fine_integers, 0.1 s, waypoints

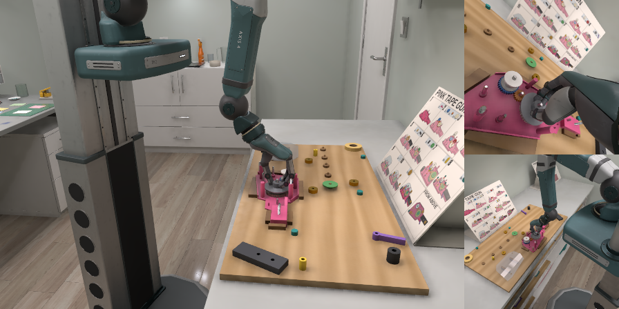R 466 46 53, 0 0 -100, 100 8 0, 15, tips 16 30 124, 24 60 125, 6 60 125. Base. Camera 771 -843 493, -41 84 -36, 90 43 -3
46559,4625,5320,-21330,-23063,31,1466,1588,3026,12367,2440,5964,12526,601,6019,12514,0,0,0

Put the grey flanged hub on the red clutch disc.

46536,4607,5166,-21351,-23066,28,45,1678,4170,12039,2298,5314,12322,590,5442,12292,-4,0,-11
